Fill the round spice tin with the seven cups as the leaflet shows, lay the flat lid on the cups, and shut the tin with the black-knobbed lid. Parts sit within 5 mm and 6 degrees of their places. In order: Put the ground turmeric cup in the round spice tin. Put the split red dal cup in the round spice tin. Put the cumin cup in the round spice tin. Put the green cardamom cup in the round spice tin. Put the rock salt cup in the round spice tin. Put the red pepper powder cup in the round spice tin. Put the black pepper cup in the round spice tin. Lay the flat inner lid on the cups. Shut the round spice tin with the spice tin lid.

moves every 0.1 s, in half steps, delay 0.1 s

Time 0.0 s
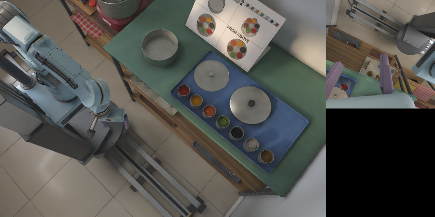C570 R431732316496596473400498507072e373651374

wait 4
Re505500507
hold
hold
R500498510500496498460e496498513
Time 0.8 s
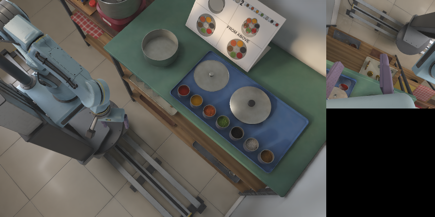C570 R431732316496596473400498506072e373651375

R500492524497492496460
R501486546495484495460
R497482559493476493460
R499480573491470491471
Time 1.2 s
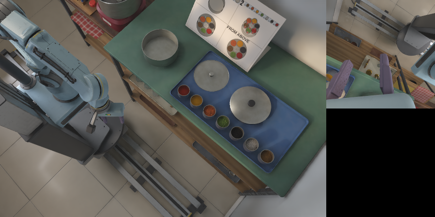C570 R431731321500596471400500500046e369650378

R500478577490468489500
R502478577490468489500
R501478573490466489500
R501480573490466489500
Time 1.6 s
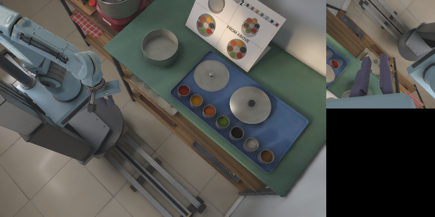C570 R431726337515593466403507476017e353649383

R501480573490466489500
R502478575490466489500
R502478579490466489500
R501476583490466489500e450510506
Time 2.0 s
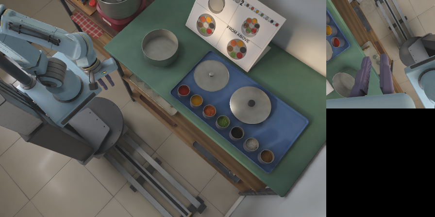C570 R432721353531588465413511452017e339651384

R502474589490466489500
R500474593490466489500
R499474597490466489500
R501474595490466489500
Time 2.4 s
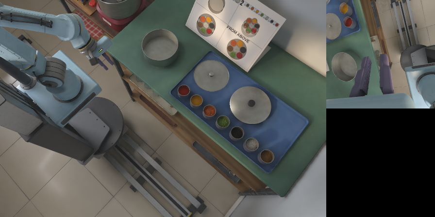C570 R432716372547582468429513430017e329653384

R501474587490466489500
R500476581490466489500
R500478579490466489500
R500478577490466489500
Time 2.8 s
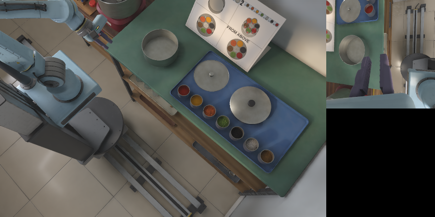C570 R432710392561576475451512414017e324655382

R502478575490466489500
R500478577490466489500
R500478579490466489500
R498478579493468491500
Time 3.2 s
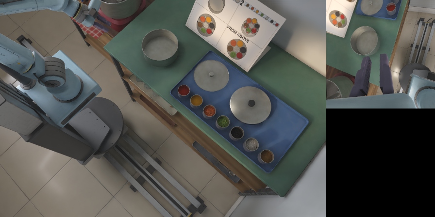C570 R432705408571569487475507404017e324655380

R500480575493470491500
R500482565493474491500
R498486553495480493500
R498490539497486496500
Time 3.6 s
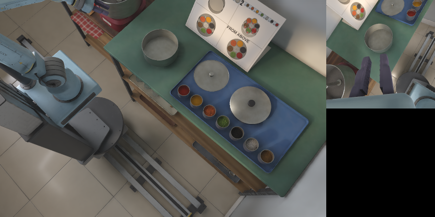C570 R432701424577563499497502400017e326654379

R500492526498492498500
R500496514
R499498504500498500500
hold
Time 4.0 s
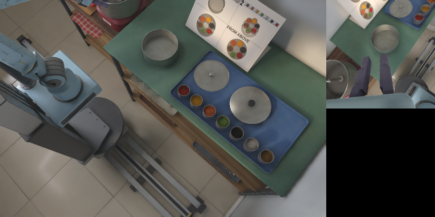C570 R432699431579562503504500400017e328653380

hold
hold
B500496500
B500488500
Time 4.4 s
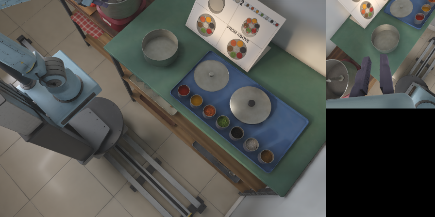C570 R432699431579562504505500400017e328654379

B500479500
B500470500
B500463500
B501456500
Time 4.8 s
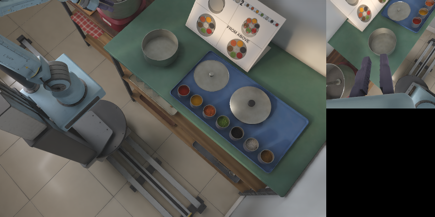C570 R439699424579562504505500400017e334654374

B501450499
B500444499
B500440500
B501436500
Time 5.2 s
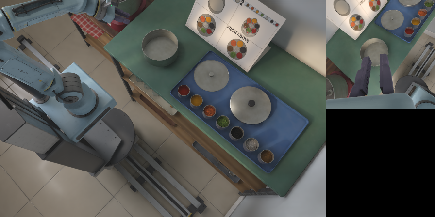C570 R456699408579562503504500400017e350654360

B501433499
B500432499
B501433500
B501432500
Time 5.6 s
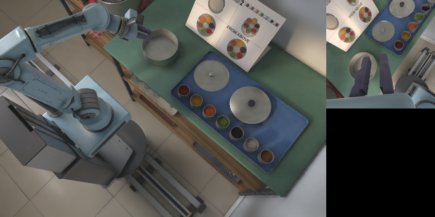C570 R477699388579562503504500400017e371653340

B500433500
B501436499
B501442499
B500446500
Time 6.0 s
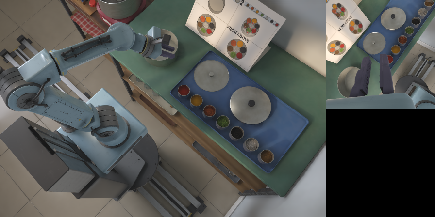C570 R498699369578562503504500400017e392654321

B501451500
B501459500
B500466500
B500473500
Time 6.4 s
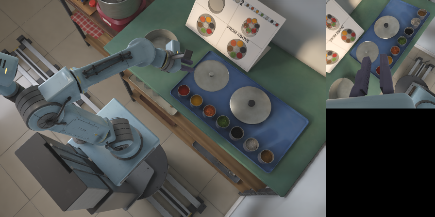C570 R513699356578562503504500400017e408653306

B500482500
B500491500
hold
hold
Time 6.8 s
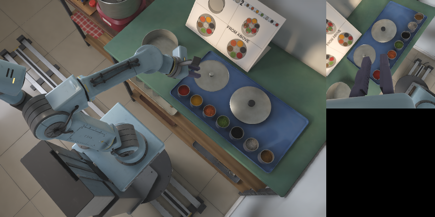C570 R518699351579562503504500400017e414654301

hold
hold
hold
R500502500
R500508500e500508500
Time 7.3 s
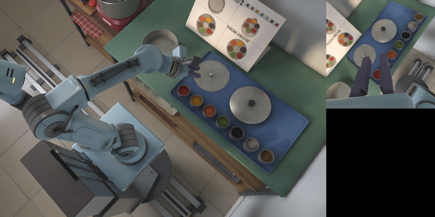C570 R517699351579562503504500400017e414654301

R500516500e500518500
R500526500e500528500
R500534500e500534500
R500542500e500540500
